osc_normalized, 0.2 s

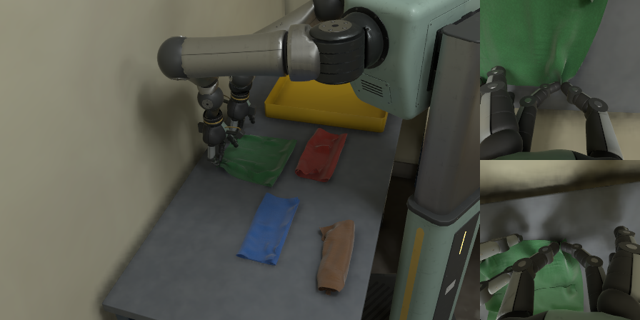R 593 113 24, 14 5 -99, 44 -90 1, 0, tips 0 -10 145, 23 88 140, 0 8 147, -23 90 139. L 527 247 24, 3 -2 -100, -44 90 -3, 0, tips 0 10 145, 23 -88 140, 0 -6 148, -23 -85 142. Base. Camera -532 969 998, 63 -48 -61, -65 -76 -7

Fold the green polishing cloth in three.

[-0.053, -0.035, 0.076, 0.010, -0.004, 0.001, 1.00, 0.000, 0.000, 0.000, 0.000, -0.031, 0.019, 0.000, 0.000, 0.000, 0.000, -0.032, 0.017, -0.060, -0.026, 0.077, 0.034, -0.052, -0.002, 1.00, 0.000, 0.000, 0.000, 0.000, 0.000, 0.000, 0.000, 0.000, 0.000, 0.000, 0.011, 0.003, 0.000, 0.000, 0.000]
